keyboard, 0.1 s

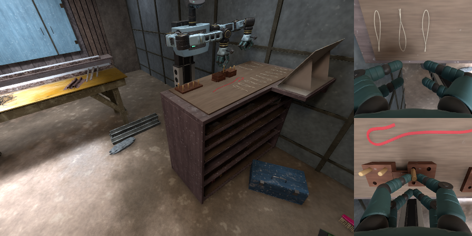R 315 405 1246, 0 100 0, -83 0 -56, 6, tips 19 -9 130, 19 13 130, -19 5 130, -19 -5 131. L 577 379 1521, 0 100 0, -84 0 -55, 34, tips 19 25 109, 19 -25 110, -19 -25 110, -19 25 110. Base. Camera 1403, -5 57 82, 100 8 0

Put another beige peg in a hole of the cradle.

R> f2 s1 x6
